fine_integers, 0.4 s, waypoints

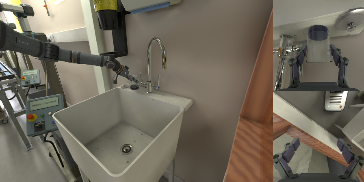R 308 -301 1219, 0 0 -100, 0 100 0, 106. L 487 742 925, 53 48 -70, -67 74 0, 69. Camera 631 -144 1227, -13 91 -40, 99 12 -6
30783,-30130,121866,2,-31393,24,10594,48693,74165,92529,-8586,22172,3594,6930

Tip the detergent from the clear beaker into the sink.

30776,-30134,121877,1,-31406,6,10597,48611,69991,95068,-10353,21502,4345,5954
